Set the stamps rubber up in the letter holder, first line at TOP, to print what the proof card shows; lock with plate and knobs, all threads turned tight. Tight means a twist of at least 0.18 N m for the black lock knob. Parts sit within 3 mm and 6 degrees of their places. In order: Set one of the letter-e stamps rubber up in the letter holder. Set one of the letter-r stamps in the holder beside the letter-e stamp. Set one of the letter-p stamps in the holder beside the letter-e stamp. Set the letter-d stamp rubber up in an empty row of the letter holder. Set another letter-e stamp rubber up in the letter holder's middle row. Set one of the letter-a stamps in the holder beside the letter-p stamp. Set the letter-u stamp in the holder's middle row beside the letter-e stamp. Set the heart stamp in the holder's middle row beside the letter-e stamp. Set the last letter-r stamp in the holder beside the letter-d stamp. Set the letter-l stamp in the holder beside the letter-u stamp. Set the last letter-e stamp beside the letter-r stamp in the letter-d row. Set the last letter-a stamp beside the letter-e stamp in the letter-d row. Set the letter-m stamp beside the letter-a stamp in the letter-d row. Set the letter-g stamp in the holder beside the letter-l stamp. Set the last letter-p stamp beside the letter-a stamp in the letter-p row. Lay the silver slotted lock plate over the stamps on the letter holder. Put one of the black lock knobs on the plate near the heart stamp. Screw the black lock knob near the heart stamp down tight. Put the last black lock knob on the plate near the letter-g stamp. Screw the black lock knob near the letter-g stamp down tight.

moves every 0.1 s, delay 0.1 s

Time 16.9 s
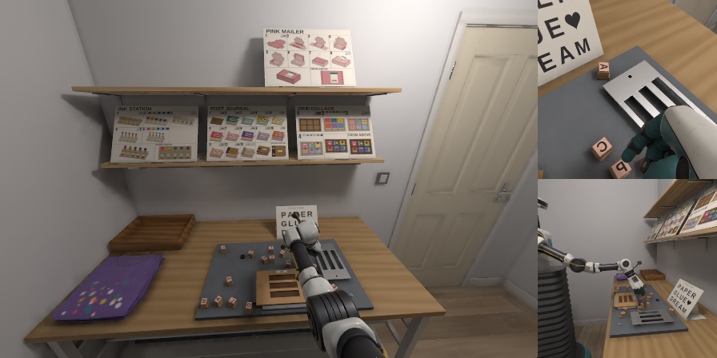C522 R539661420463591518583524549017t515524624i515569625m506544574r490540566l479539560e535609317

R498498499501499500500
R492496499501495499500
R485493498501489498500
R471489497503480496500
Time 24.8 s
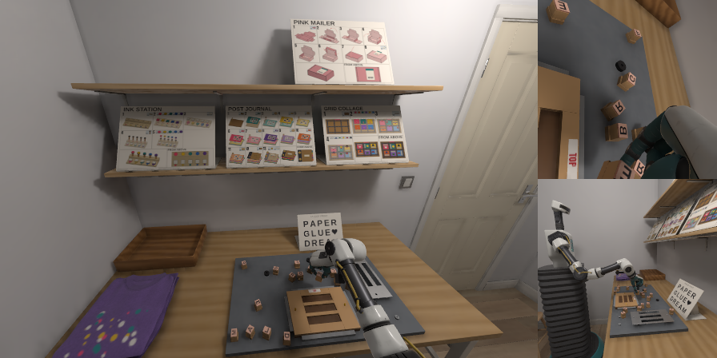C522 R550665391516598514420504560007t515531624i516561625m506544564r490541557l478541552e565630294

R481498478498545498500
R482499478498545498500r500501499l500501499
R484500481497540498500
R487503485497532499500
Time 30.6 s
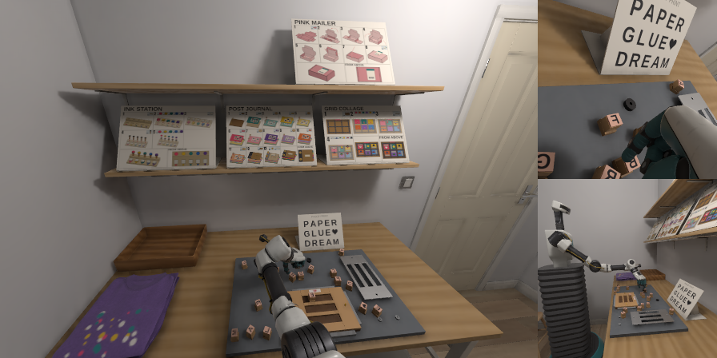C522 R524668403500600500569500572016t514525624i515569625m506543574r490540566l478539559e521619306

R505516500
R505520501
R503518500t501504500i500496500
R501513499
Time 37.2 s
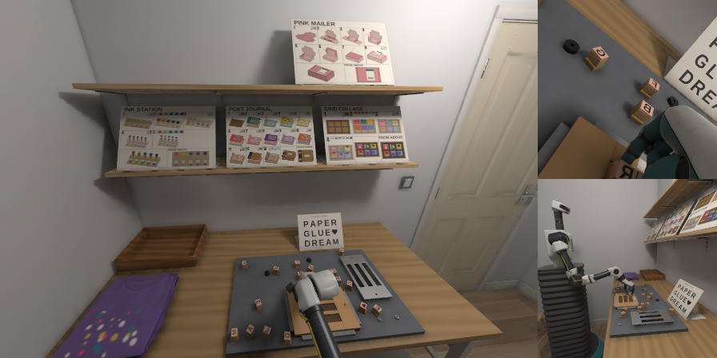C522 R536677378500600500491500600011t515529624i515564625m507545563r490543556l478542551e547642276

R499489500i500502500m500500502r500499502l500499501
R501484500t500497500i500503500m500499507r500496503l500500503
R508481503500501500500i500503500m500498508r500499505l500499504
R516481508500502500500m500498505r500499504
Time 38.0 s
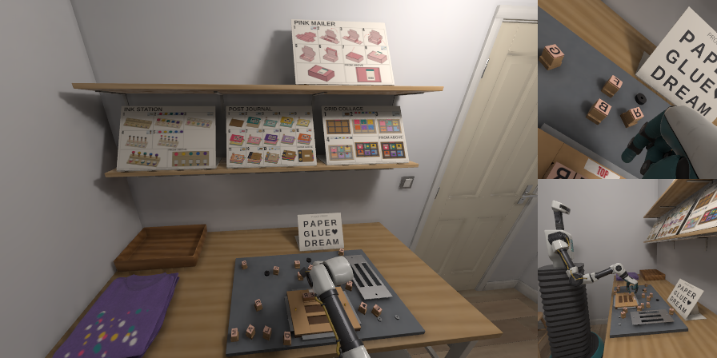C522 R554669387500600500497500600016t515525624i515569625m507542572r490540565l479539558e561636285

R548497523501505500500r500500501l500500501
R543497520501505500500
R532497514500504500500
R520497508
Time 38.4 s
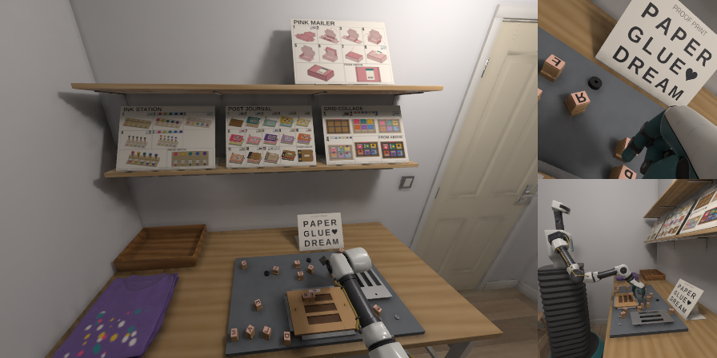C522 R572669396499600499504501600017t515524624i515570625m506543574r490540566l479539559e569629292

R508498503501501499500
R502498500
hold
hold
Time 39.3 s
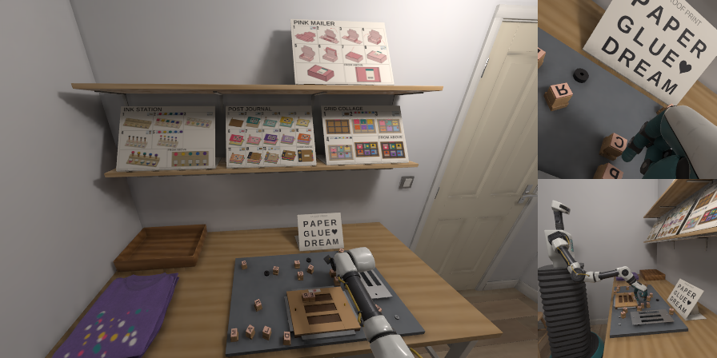C522 R576673399500600500505500600017t515524624i515570625m506543574r490540566l479539559e568628295

R499513500
R499507499i500496500
Rt500503500i500495500
hold
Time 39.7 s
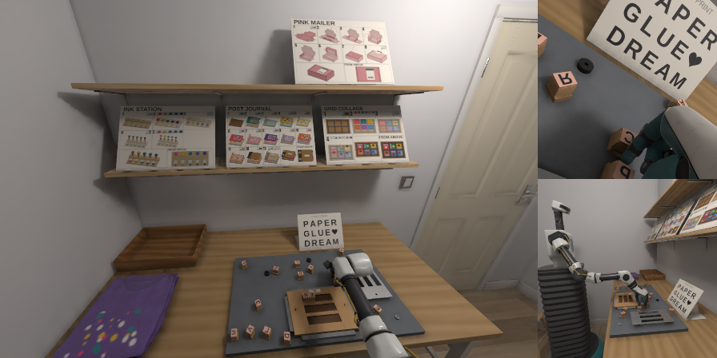C522 R576679399500600500505500600012t515528624i515566625m506543574r490540566l479539559e566628295

Rt500502500i500495500
R499498499500501500500t500503501i501495500
Rt500500501i500499500
Rt501503499i501496498
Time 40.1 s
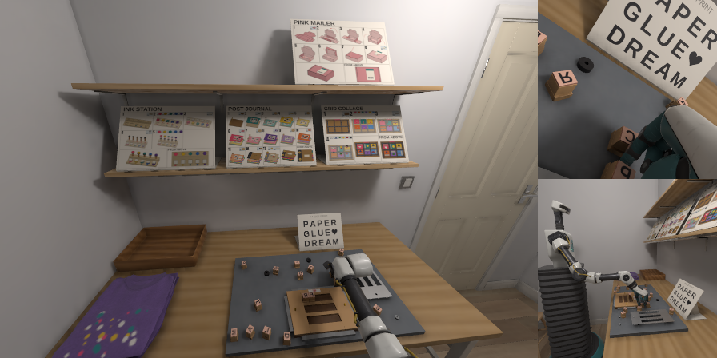C522 R576679400500600500506500600008t515530625i515562626m506543574r490540566l479539559e566628296

Rt501508497i501491497m500500498r500500498l500501498
Rt501512496i502488496m500500497r500500497l501500497
Rl501501497
Rt501512497m500500497r500500497l501501498
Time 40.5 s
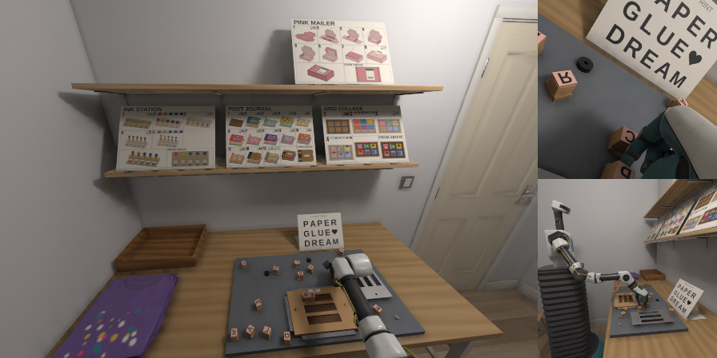C522 R576679400500600500506500600007t515530624i516561625m506543572r490540564l479540558e566628295

R499497499m500500497r500500497l500500498
Ri501489497m500500497l500500498
Rm500500497r500500497l500500498
hold
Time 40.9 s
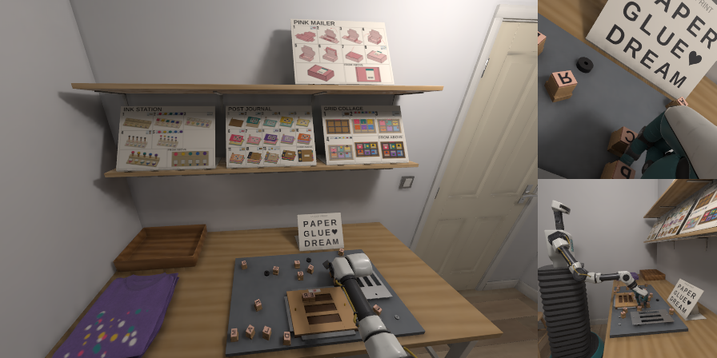C522 R576679400500600500506500600007t515531624i516561625m506544568r490540560l479540554e566628296

Rm500500497r500501497l500501498
R499496498
R499491498m500500497l500501498
R500485499m500501498r499501499
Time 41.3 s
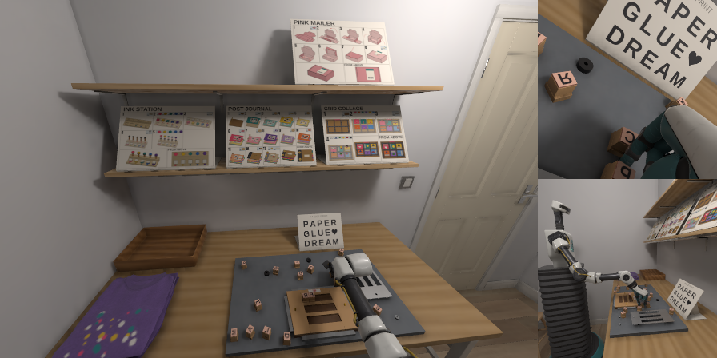C522 R575679400500600500506500600007t515531624i515561625m506544565r490541558l478541552e566628295

R498477498
R495468495500499500500
R486469488498498500500m500501499r500501499
R474479480497496500500
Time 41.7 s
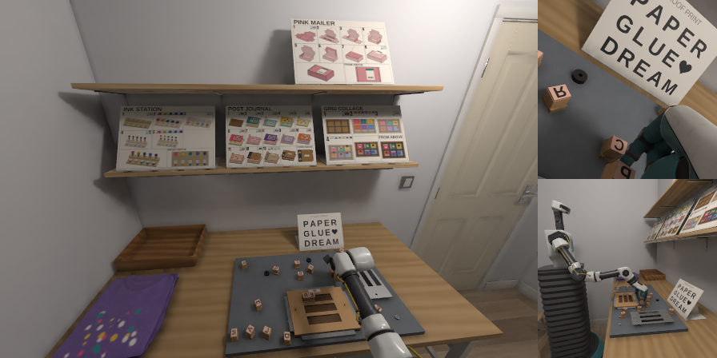C522 R574668398500600500505500600007t515531624i515561625m506545563r490541557l478541551e569628294

R463490473496494500500
R456496468495494500500
R456499469495494500500
R463501473496495500500
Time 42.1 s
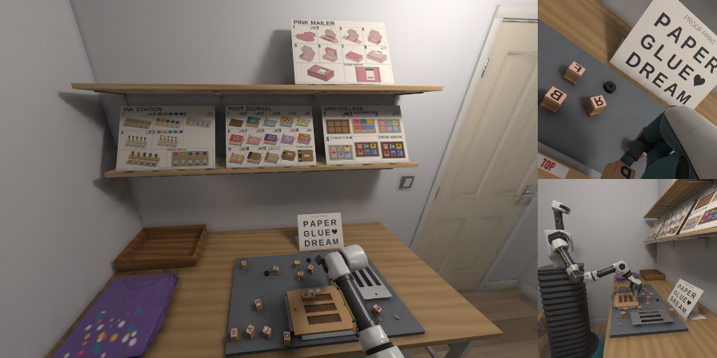C522 R558664386500600494497506600008t515531624i515561625m506545563r490542556l478541551e563635287

R475505481497496500500
R486513490
R494515496
R498513498
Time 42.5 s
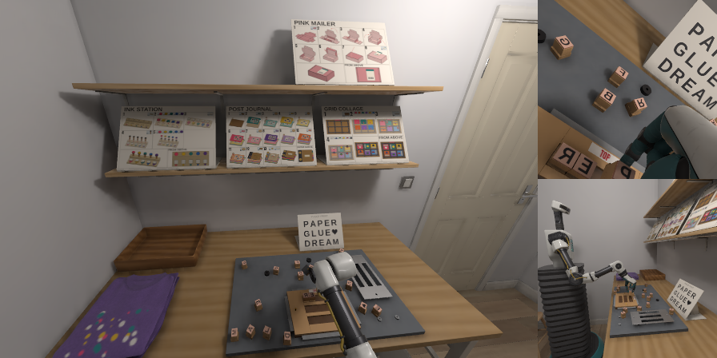C522 R550669380501600491493509599008t515531624i515561625m506545563r490542556l478541551e558638283

R499508499499500500500
hold
hold
hold
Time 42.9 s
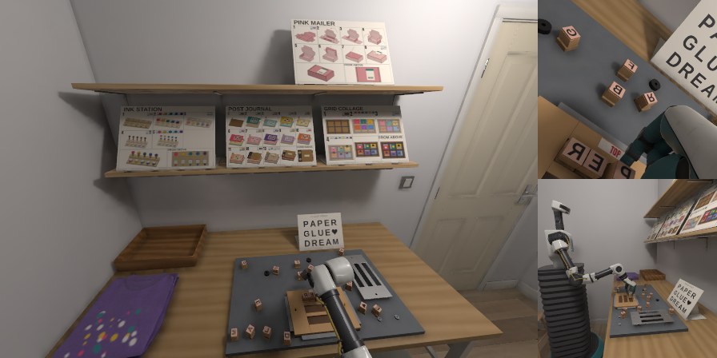C522 R549672380501599490492510599008t515531624i515561625m506545563r490542556l478541551e558638283

R499499499
R497501499501499500500
R496502499
R496503500
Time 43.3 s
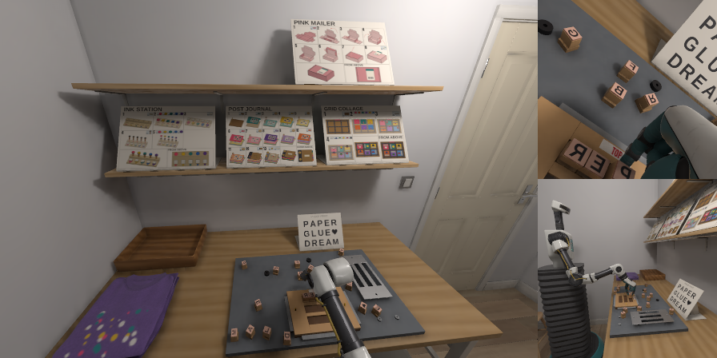C522 R548673380501600491492509599008t515531624i515561625m506545563r490542556l478541551e557639282

R498503502
R499503502
R499502499503500500500
R499502496506500501500
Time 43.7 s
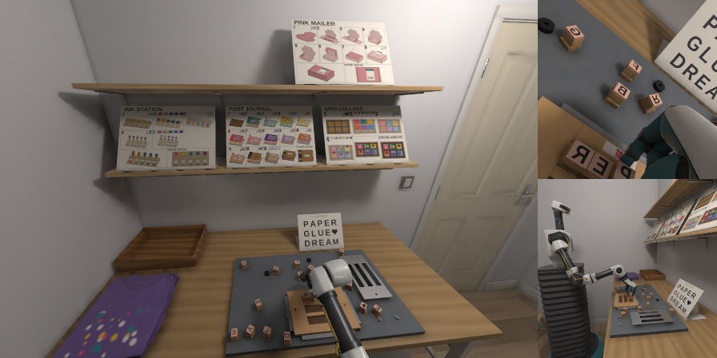C522 R548675380501600492492508599007t515531624i515561625m506545563r490542556l478541551e557639282

R499502495507500501500
R500501496506500500500
hold
R499500498501500500500
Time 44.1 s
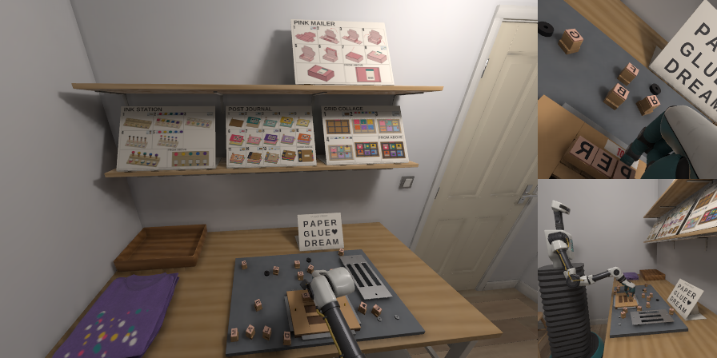C522 R548676380500600500491500600007t515531624i515561625m506545563r490542556l478541551e558640278

R499499499
hold
Rt501509497i501491497r500501500
Rt500503499i500497499
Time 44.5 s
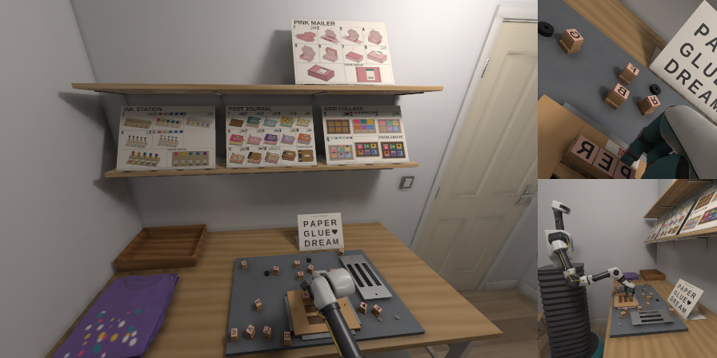C522 R548676380500600500491500600007t515531624i515561625m506545563r490542556l478541551e558641277

Rt500499500i500501500r500499500
Rt500497500i500503500r500499500
Rt500496500i500504500
hold
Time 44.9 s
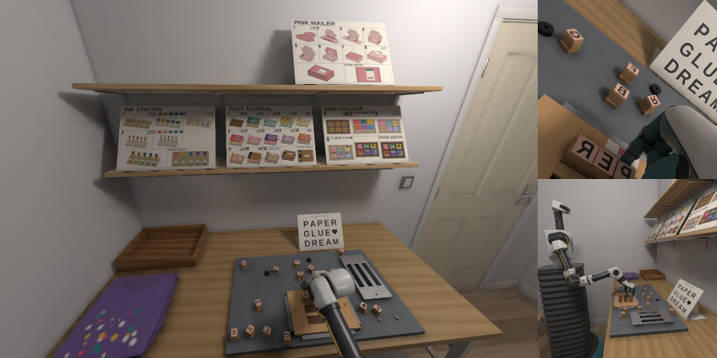C522 R548676380500600500492500600012t515528624i515564625m506545563r490542556l478541551e558641277

R499496499t500499500i499503500m500500502r500499502l500499501
R499488499i500501500m500498507r500498503l500499504
R498482498500498500500t500498501i500503500m500499505r500499506l500499503
R491481491500490500500m500499507l501499506
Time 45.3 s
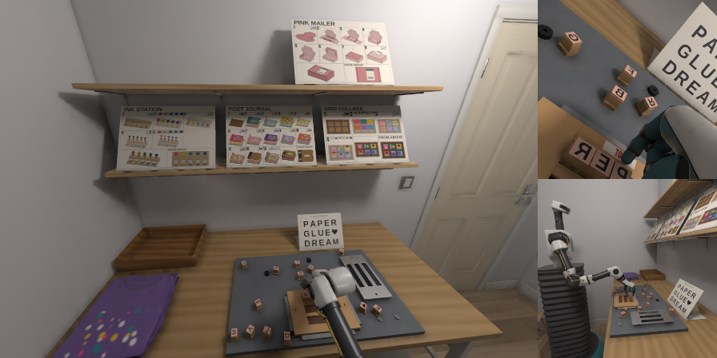C522 R548672379500600500490500600014t515527624i515568626m506544568r490540560l478540554e559640277

R483484482500479500500t500498500m500500505r500500503l501499504
R473490470500466500500m500500505r500500502l501499504
R465496460500456500500r500500502l500500502
R461498456500450500500m500500502r500500502
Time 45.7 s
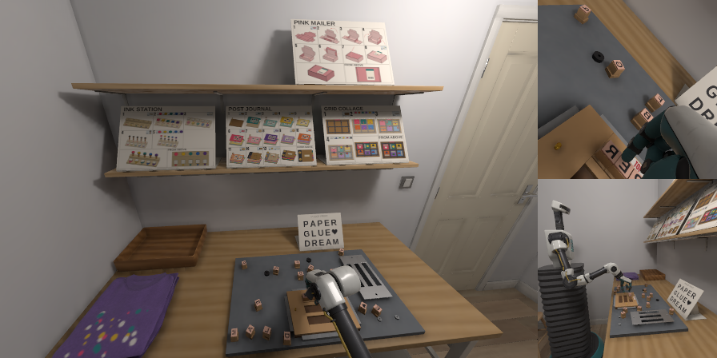C522 R537668368501600501447500585017t515525624i515570626m506544573r490540564l479539559e564641272

R460498455499448500500r500500502
R460499456499449501500
R463499461499453501500r500500501
R471498471499464501500
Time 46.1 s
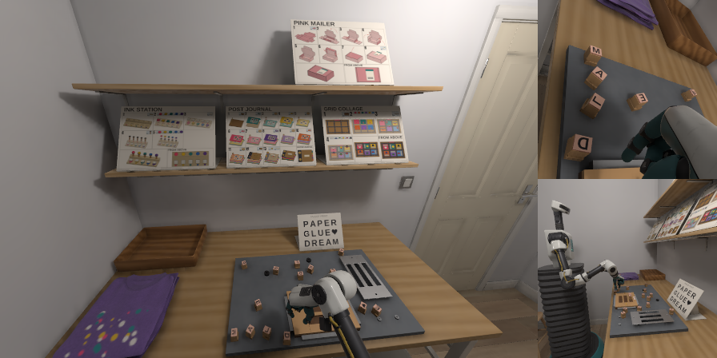C522 R521668349501600501404500527017t515525624i515570626m506543574r490540566l479539559e560642271

R481498481499477501500
R491499490499489501500
hold
hold
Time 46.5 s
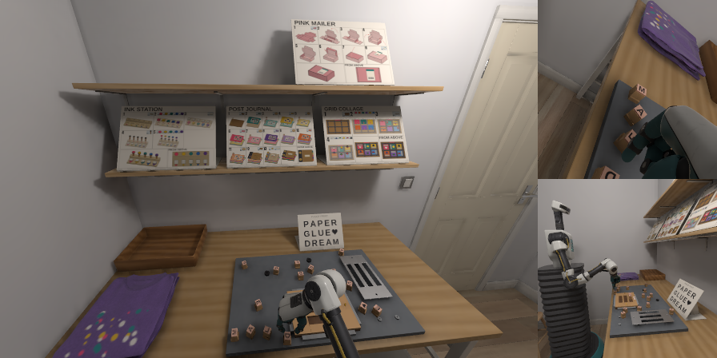C522 R517668344500600500400500506017t515525624i515570626m506543574r490540566l479539559e556643272

hold
hold
hold
R498499500
hold
